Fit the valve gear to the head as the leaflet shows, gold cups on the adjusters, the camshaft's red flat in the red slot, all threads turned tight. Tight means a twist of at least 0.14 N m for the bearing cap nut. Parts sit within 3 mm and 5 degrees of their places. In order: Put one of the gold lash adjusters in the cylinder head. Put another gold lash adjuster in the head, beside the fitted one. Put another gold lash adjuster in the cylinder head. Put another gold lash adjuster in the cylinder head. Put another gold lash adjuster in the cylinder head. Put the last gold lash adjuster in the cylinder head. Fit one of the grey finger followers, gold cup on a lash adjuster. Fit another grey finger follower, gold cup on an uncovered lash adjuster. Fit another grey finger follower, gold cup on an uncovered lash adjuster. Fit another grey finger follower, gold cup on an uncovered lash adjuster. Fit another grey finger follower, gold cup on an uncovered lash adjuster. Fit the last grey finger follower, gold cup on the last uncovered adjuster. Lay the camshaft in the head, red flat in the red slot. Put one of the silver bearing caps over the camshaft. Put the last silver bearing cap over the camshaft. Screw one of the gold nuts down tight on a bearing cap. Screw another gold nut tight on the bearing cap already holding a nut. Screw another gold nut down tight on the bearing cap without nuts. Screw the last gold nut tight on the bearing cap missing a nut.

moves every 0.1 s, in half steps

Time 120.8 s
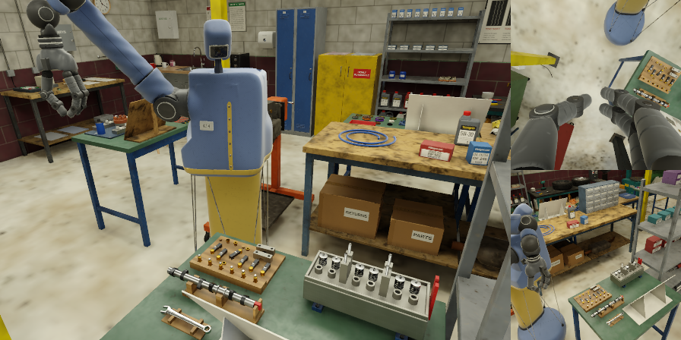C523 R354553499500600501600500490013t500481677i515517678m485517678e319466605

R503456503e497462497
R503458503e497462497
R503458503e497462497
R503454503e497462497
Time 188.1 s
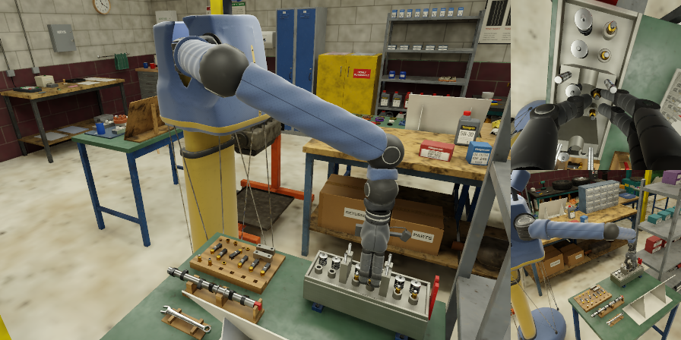C523 R574658430499600496466496406012t500482676i515517678m485515677e480520453

Rm500502501
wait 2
R500484504
R500466504
R497440503
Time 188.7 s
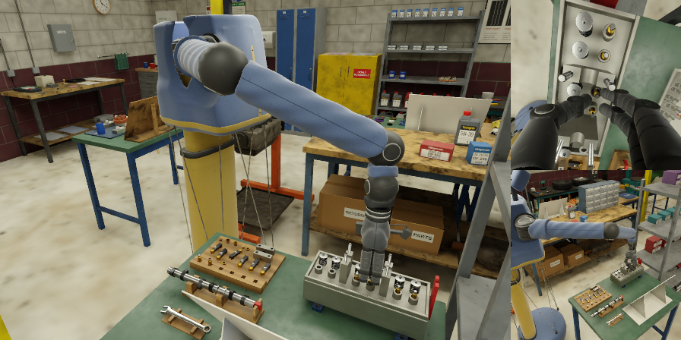C523 R574655430500600496466496406012t500482677i515517678m485516678e479518452

R494422505t500498500i500501500m500502500
R477422513
R455436523
R427458532502502499500i500501500
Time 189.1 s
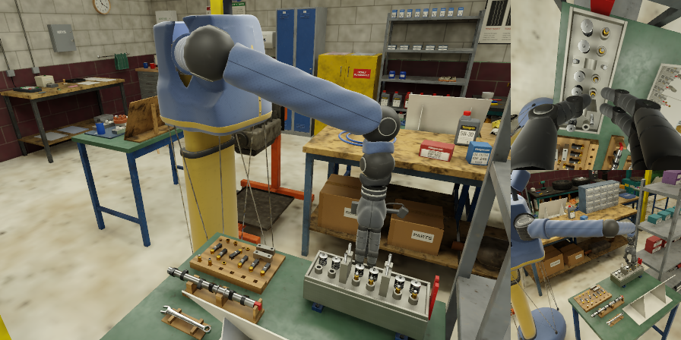C523 R569640432500600496466496406015t500480677i515518678m485518678e470509450

R408476538e411486484
R396498541e407498485
R397512545503502501500e411510488
R396524546e410518491
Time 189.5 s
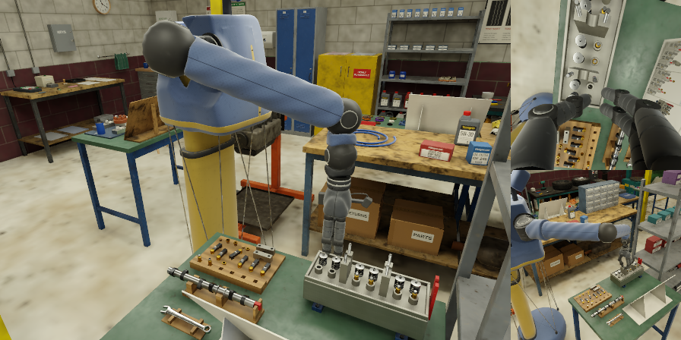C523 R548639440501600496465497406016t500480677i515518678m485518678e449507447

R397526545e412518495
R397526545503502501500e413518498
R397524545
R397524543503502501500
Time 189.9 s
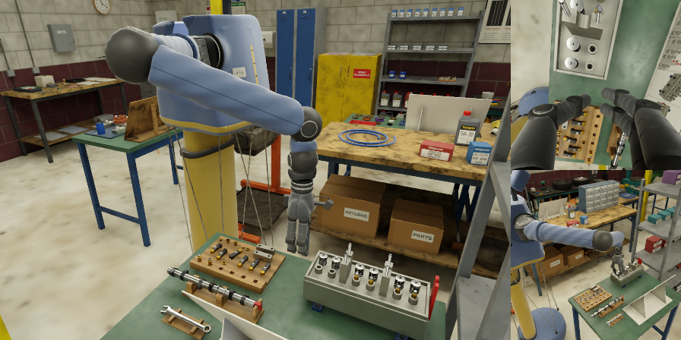C523 R525645449501600497464497407016t500480677i515518678m485518678e428511446

R395526544503502501500
R397526543503502501500e407522512
R397524543503502501500e406518517
R399524544e402536521
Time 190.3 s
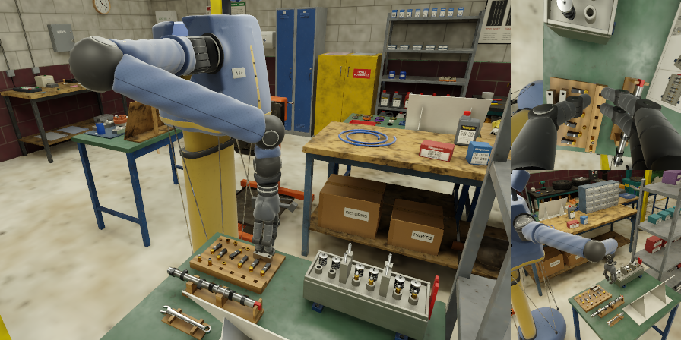C523 R503651457501600498463499407016t500480677i515518678m485518678e407515449

R397526545503502501500e394548527
R395526544e393538532
R397524543e398524536
R397524545503502501500e399518540
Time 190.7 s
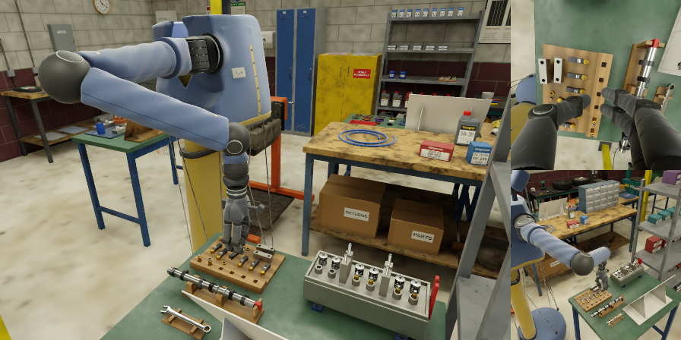C523 R480656466501600499462499408016t500480677i515518678m485518678e384522455

R399524544e400520546
R404522540e404518549
R413524536500502500500
R438532528
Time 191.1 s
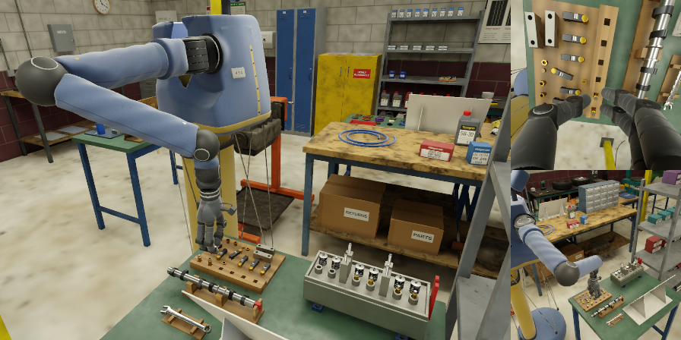C523 R459662474501600500461500408016t500480677i515518678m485518678e364526465

R464538517
R485538507
R495530504
R500514504
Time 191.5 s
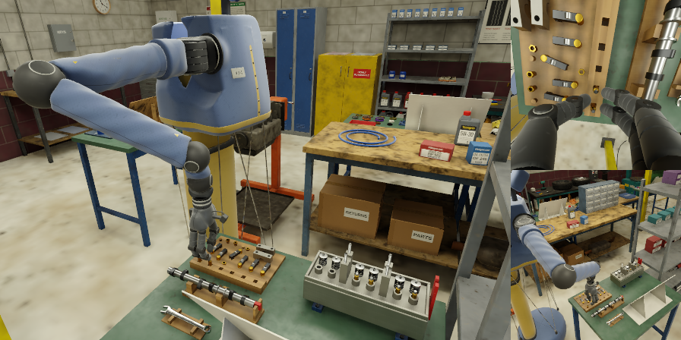C523 R454671476500600500460500408016t500480677i515518678m485518678e363528466

hold
R499496503
hold
hold
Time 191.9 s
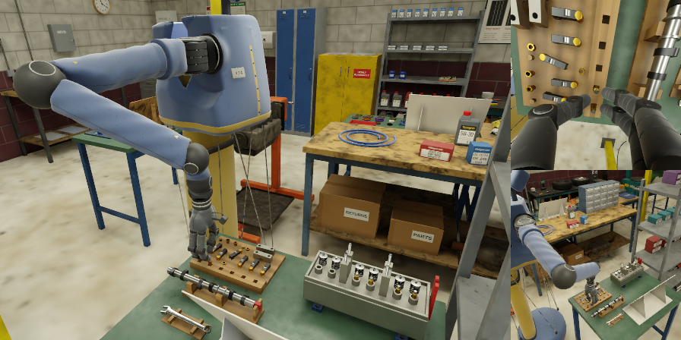C523 R454671476500600500460500408016t500480677i515518678m485518678e362528466

hold
hold
hold
R501498502
hold
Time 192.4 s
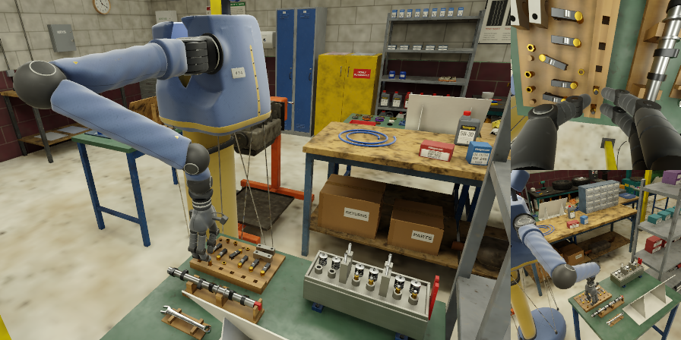C523 R454671476500600500460500408016t500480677i515518678m485518678e363528466

hold
R502496504
hold
R501498502
R499504503
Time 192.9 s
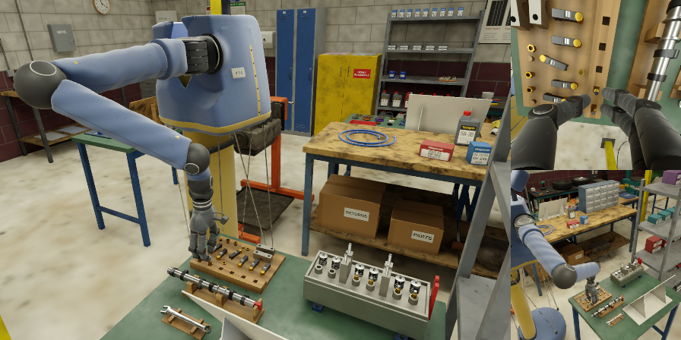C523 R455671476500600500460500408016t500480677i515518678m485518678e363528466

R500512504
R500520504502502499500
R499526503e506512499
R499524503500500500500e502514499
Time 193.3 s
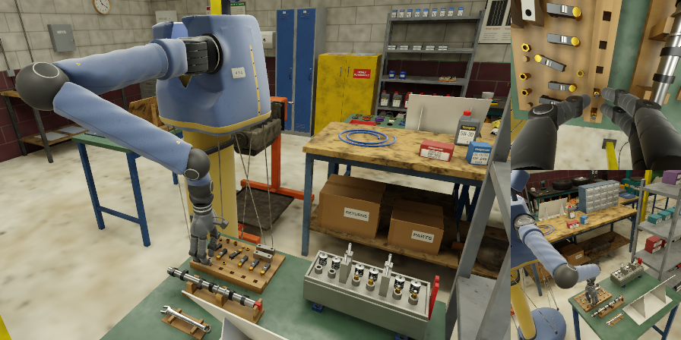C523 R455676476501600501459501409016t500480677i515518678m485518678e365529465

R498516505e500510500
R499506503e501506502
hold
hold
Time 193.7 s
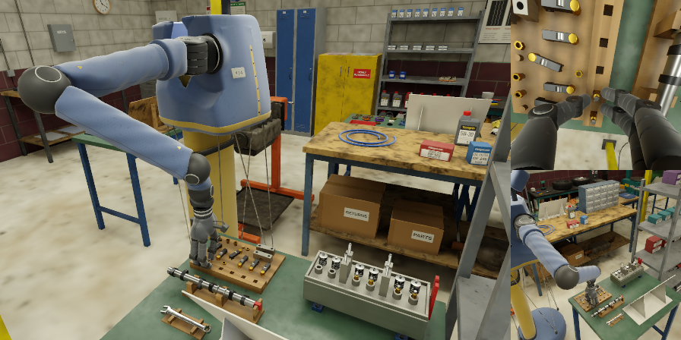C523 R454679476500600501460501408016t500480677i515518678m485518678e365531464

Rt500504500i500496500m500496500
Rt500505500i500495500m500495500
Ri500495500
Rt500505500i500495500m500495500
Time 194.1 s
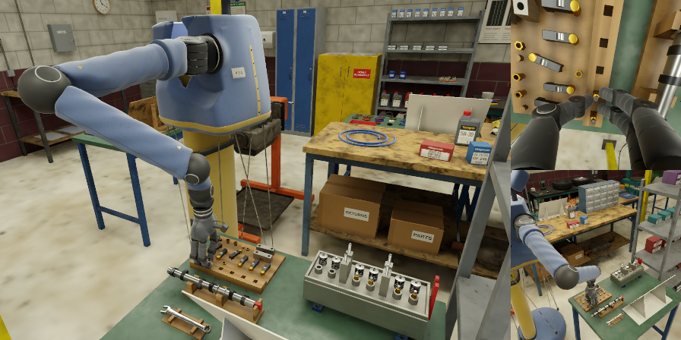C523 R454678476500600501460501408007t500485677i515514678m485514678e365531464

Rt500505500i500495500m500495500
Rt500499500i500499500m500495500
Rt500499500i500500499m500495500
Rt500504498i500496498m500499499
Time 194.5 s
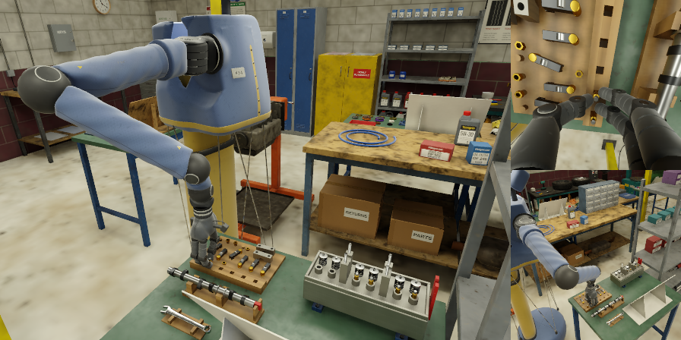C523 R454678476500600501460501408004t500484677i515514678m485508678e365531464

Rt500508497i500494498m500498498
Rt500508497
Ri500493498
hold
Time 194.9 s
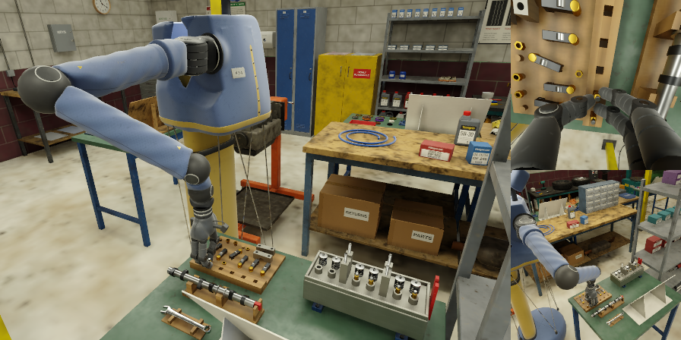C523 R454678476500600501460501408000t500488676i515514679m485507676e365531464

hold
R500484504
R502466504
R511444499
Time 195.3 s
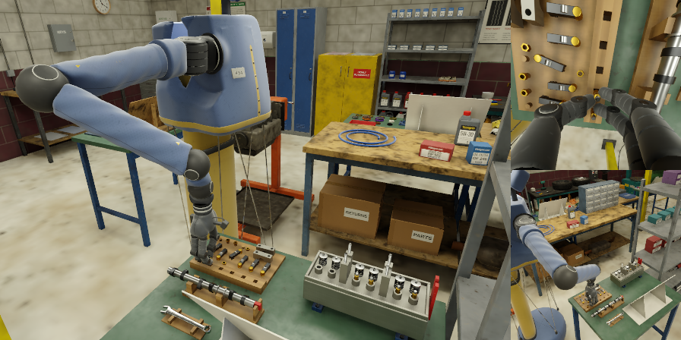C523 R455674476501600501460501408000t500488676i515514679m485507676e364530465

R523428494
R548428485
R573440477501498502500
R596454469
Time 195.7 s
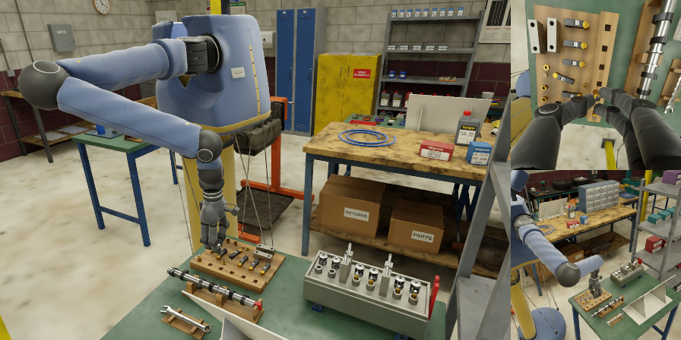C523 R467660472501600501461501408000t500488676i515514679m485507676e368528463

R604464463499498503500e592490451
R606468462498496501500e596488456
R605466465e592490462
R604466467e592490466
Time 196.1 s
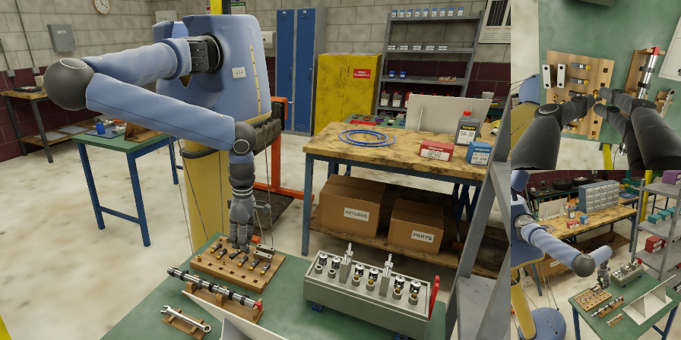C523 R490654463500600501462501407000t500488676i515514679m485507676e389526453

R601466467500498500500e592490471
R603468466e596486473
R605468465497498499500
R605468465497496499500
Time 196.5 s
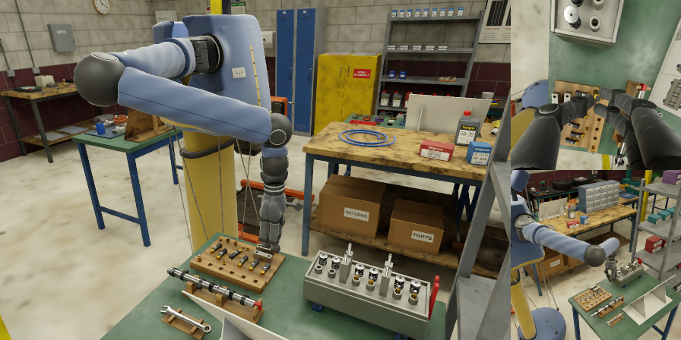C523 R513648455500600501464501407000t500488676i515514679m485507676e410523448

R603468466
R603466466t500504499i500492497
R603466466499498498500
R598468468e601458500
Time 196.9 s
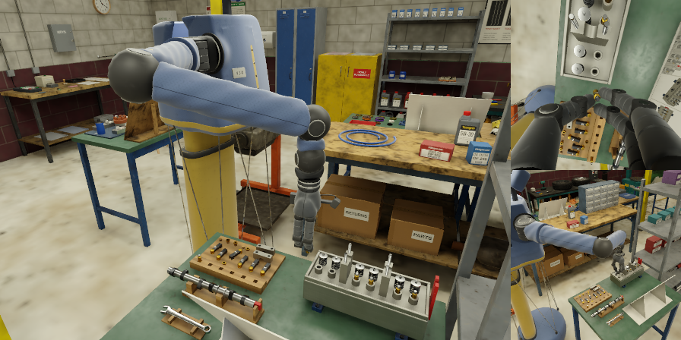C523 R535642448500600501465501406000t500488676i515514679m485507676e431521446

R591474469498498501500e602454501
R574488475498498501500e580478503
R552512485
R522546494
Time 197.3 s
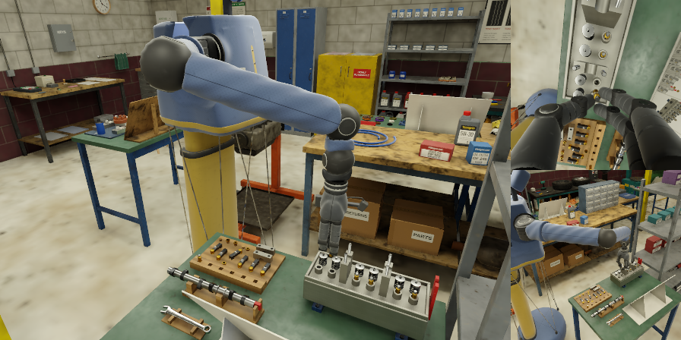C523 R549643442499600501466501406000t500488676i515513679m485507676e448515446

R508554498
R498550501
R499534503
R500516504
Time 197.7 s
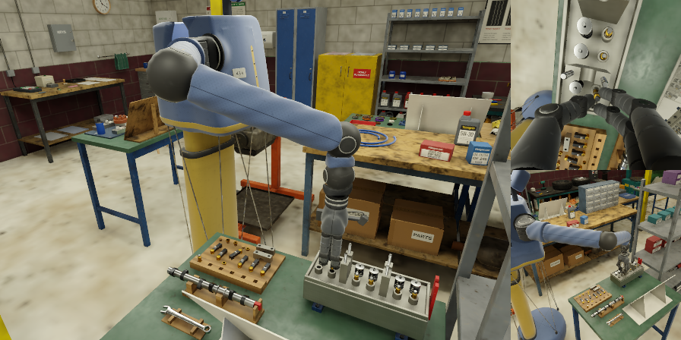C523 R550652442500600501466501406000t500488676i515513679m485507676e452521446

hold
hold
R500496504499498498500
hold
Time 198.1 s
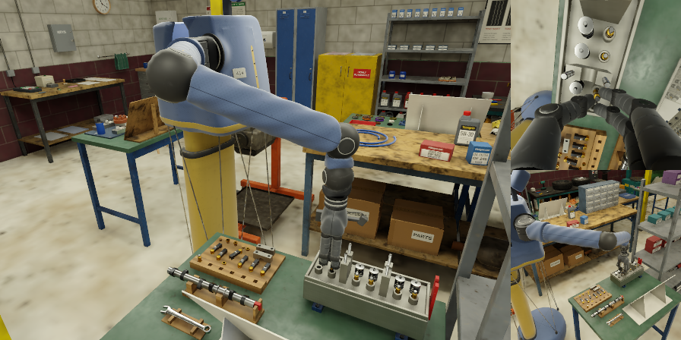C523 R550653442500600501467501406000t500488676i515513679m485507676e451521446

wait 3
R499496503
hold
hold
R500496504
hold
hold
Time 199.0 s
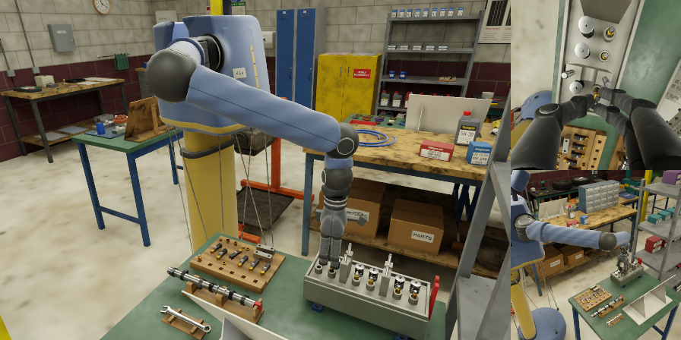C523 R550653442501600501467501406000t500488676i515513679m485507676e451521446

R500498504495502504500
R502500504492500506500
R503502503493500503500
R502506504496500502500
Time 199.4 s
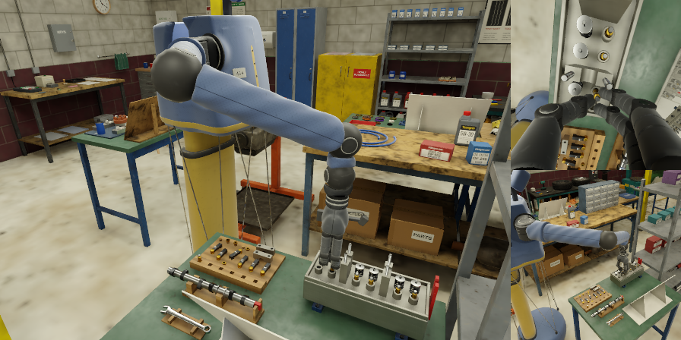C523 R550654442498600497467496406000t500488676i515513679m485507676e454521447

R499510503
R499512503
R499512503
R500510504
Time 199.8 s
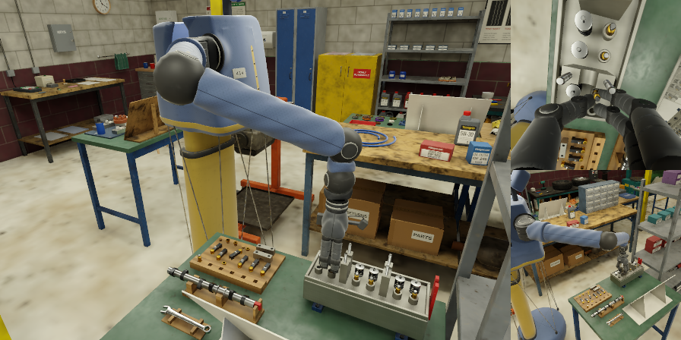C523 R550657442498600496467496406000t500488676i515513679m485507676e455523447

R500506504
hold
hold
hold
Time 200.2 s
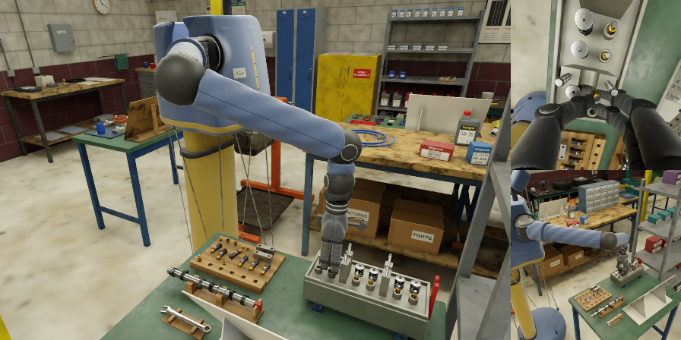C523 R550658442498600496467496406000t500488676i515513679m485507676e455523447

R499496503t500502499i500496498
Rt500501500i500499500
Rt500498500i500502500m500502500
Rt500497500i500503500m500503500
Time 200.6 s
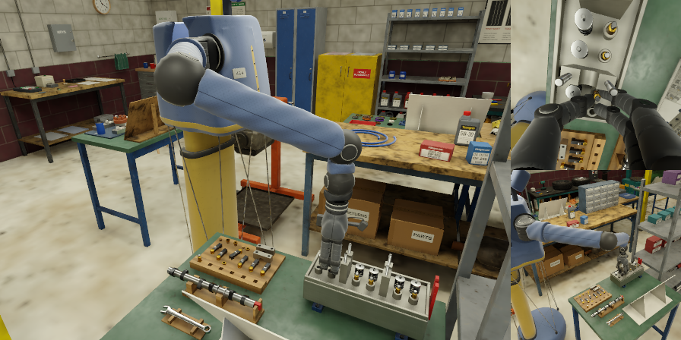C523 R550658442498600496467496406003t500486677i515515679m485508676e455523447

Rt500496499i500504499m500505500
Rt500497500i500503500
Rt500497500i500501500m500504501
Rm500504501
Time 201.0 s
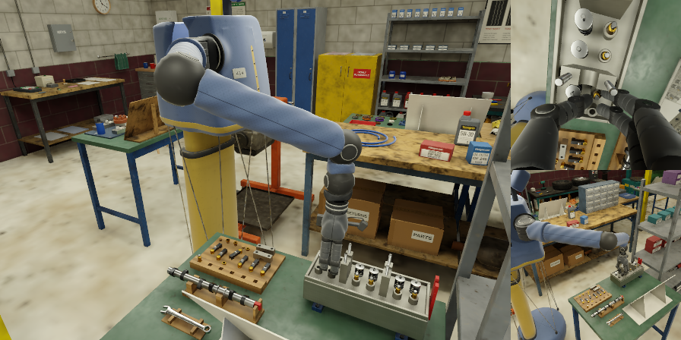C523 R550658442498600496467496406010t500483676i515518679m485512676e455523447

Rm500504501
Rm500504501
Ri500499499
hold
hold
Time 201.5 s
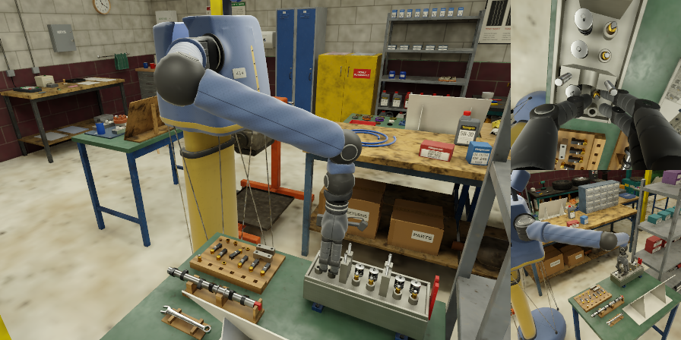C523 R550658442498600496467496406012t500482676i515517678m485516677e455523447

R499484503
R499466503
R497440503
R494422507
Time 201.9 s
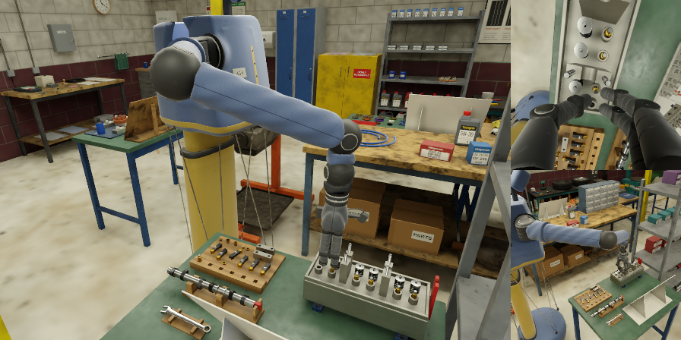C523 R550649442498600496467496406012t500482676i515517678m485516677e453520447

R481422511e478462499
R464438517501502502500t500498500i500502500m500502500e464456499
R437468527e444474497
R415496535502502499500e427498499
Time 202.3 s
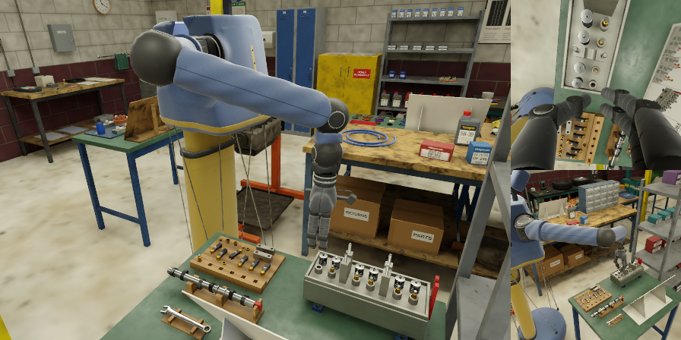C523 R539639446498600496466496406015t500480676i515518678m485518678e444512446

R401512539502504499500
R396520541
R395520544503502501500
R395522544503504501500
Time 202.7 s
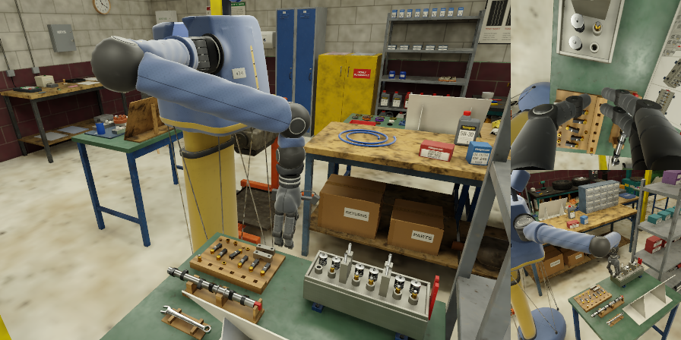C523 R517643455499600497464497407016t500480676i515518678m485518678e422515446

R397522543502504499500e398516514
R397522543502502499500
R397520543503502501500
R394522542503504501500
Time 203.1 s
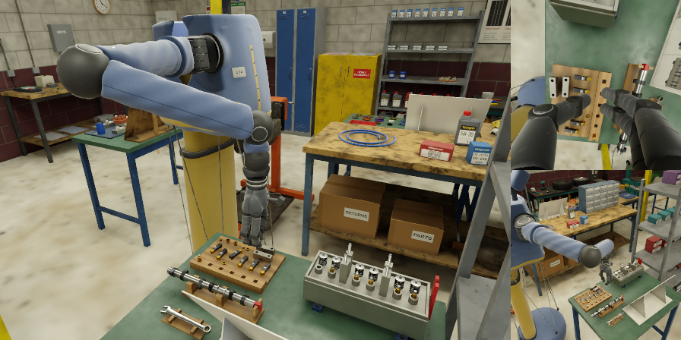C523 R494649463499600498462498408016t500480676i515518678m485518678e401519450

R394520542502504499500
R395522544502504499500
R395522544
R395520544503502501500
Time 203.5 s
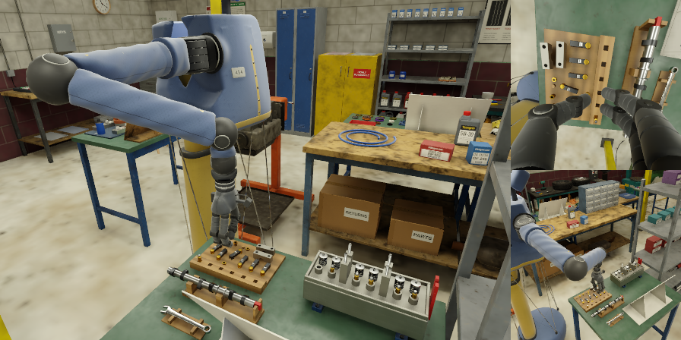C523 R470654472500600499459499409016t500480676i515518678m485518678e377524458

R395520544504504500500
R398522541
R408524538502502499500
R425526533502502499500
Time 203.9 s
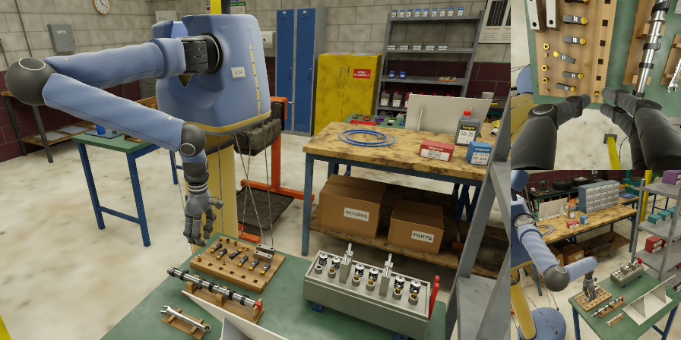C523 R449659480500600501457501410016t500480676i515518678m485518678e355527471

R453540522
R476552511500502500500
R493548503
R499532503
